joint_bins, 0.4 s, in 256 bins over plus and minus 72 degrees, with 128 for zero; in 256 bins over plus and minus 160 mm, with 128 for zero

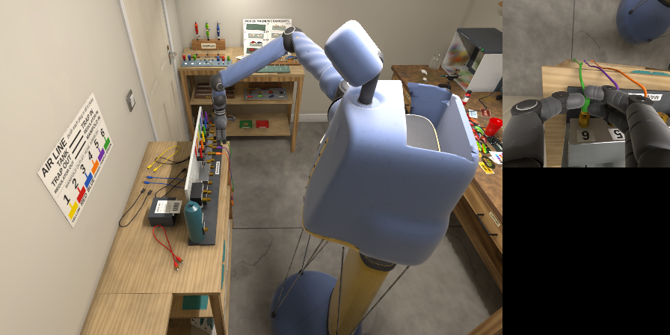R joints 97 59 -121 96 -62 8 17, 716 -479 918, -4 13 -99, -33 93 14, 1, tips 0 -14 160, 15 6 161, -15 13 161. Torso joints 839. Base. Camera 143 859 2076, 21 -70 -69, -96 -28 0

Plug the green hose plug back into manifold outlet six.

128 128 128 132 128 120 132 0 128 128 128 128 128 128 128 128 128 128 128 128 128
